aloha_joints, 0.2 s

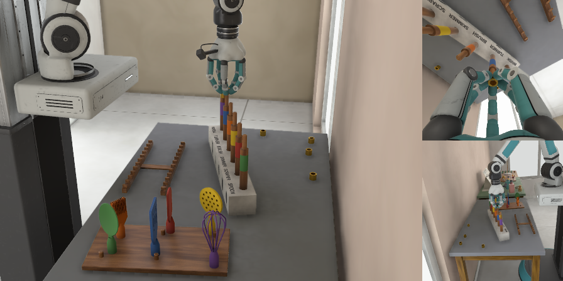R joints -28 13 124 0 44 -65, 434 200 210, 0 0 -100, -4 100 0, 14, tips 0 -15 146, 15 -5 145, 9 12 145, -8 11 146, -13 -5 145. Torso joints 663. Base. Camera 723 -1164 669, -22 89 -41, 97 24 0
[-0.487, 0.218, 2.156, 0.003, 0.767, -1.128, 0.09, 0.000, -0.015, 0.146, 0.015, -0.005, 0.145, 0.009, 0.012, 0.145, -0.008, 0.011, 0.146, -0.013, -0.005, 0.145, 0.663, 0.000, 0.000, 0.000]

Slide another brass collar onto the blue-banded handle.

[-0.489, 0.244, 2.163, 0.003, 0.733, -1.126, 0.00, 0.000, -0.004, 0.139, -0.001, -0.001, 0.136, -0.001, -0.001, 0.135, 0.003, -0.001, 0.136, -0.001, -0.001, 0.138, 0.663, 0.000, 0.000, 0.000]
